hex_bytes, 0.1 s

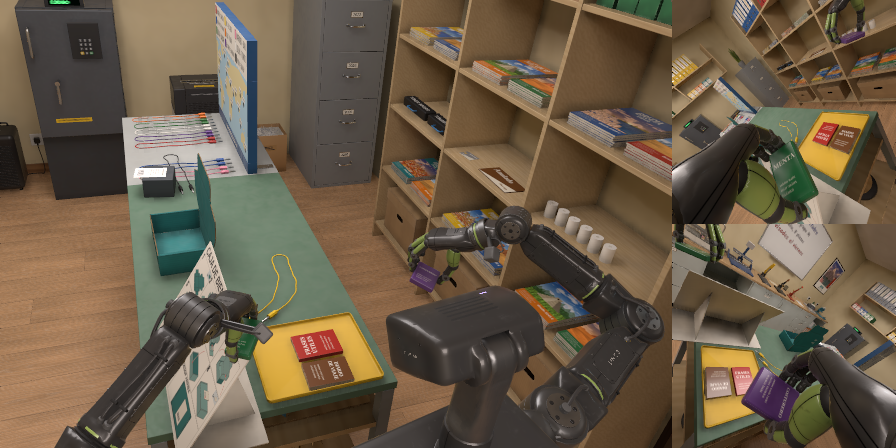R 256 722 1002, -25 96 9, -90 -26 35, 50, tips 15 12 124, 21 76 125, 4 76 125, -12 77 121, -28 72 109. L -120 726 769, 7 97 24, -22 25 -94, 75, tips 15 -4 125, 21 -94 126, 4 -94 125, -13 -90 122, -27 -90 109. Base. Camera 1899, 4 52 85, 100 -7 0

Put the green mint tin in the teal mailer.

800800800800800800A308008008008008008008008008008008008008008008008008008008008008005FD8008008008008008008008008008008008008008008007E7955789
